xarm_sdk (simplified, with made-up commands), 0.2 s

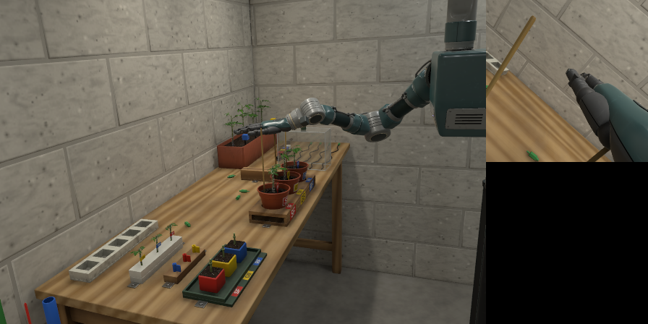R 646 -48 202, 45 11 -89, 86 19 46, 29, tips 56 104 74, 27 143 97, 4 153 102, -18 145 97, -40 123 85. Base. Camera 216 1255 549, 34 -90 -27, -94 -34 -6
arm.set_servo_cartesian([646.5, -48.1, 201.8, 152.3, -0.4, 102.8])
arm.set_gripper_position(259)
arm.move_thumb(56.1, 104.1, 73.8)
arm.move_index(26.6, 143.3, 97.1)
arm.move_middle(4.3, 153.5, 102.0)
arm.move_ring(-18.0, 144.6, 97.2)
arm.move_little(-39.8, 122.7, 85.1)
base.move(0.0, 0.0, 0.0)

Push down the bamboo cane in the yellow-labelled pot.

arm.set_servo_cartesian([645.9, -47.3, 186.9, 152.1, -0.6, 102.8])
arm.set_gripper_position(257)
arm.move_thumb(55.8, 104.5, 73.0)
arm.move_index(26.7, 143.4, 97.0)
arm.move_middle(4.4, 153.2, 102.3)
arm.move_ring(-18.0, 144.2, 97.7)
arm.move_little(-39.4, 123.3, 84.7)
base.move(0.0, 0.1, 0.0)
